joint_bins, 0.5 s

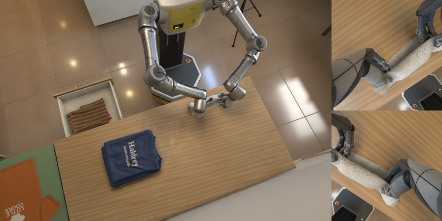R joints 84 33 -102 83 104 -57 60, 603 -56 857, -70 9 -70, 71 9 -70, 11, tips 16 35 135, 24 63 135, 6 63 135, -12 60 132. L joints 58 37 -64 88 78 -84 57, 597 115 856, -71 -9 -70, -71 9 70, 10, tips 16 -36 135, 24 -61 135, 6 -63 135, -12 -63 131. Torso joints 771. Base. Camera 1081 -469 2459, -31 11 -94, 33 94 0

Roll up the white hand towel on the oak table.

118 106 144 69 156 89 88 0 128 128 128 128 128 128 128 128 128 128 128 128 138 110 129 80 150 113 103 0 128 128 128 128 128 128 128 128 128 128 128 128 128 128 128 128
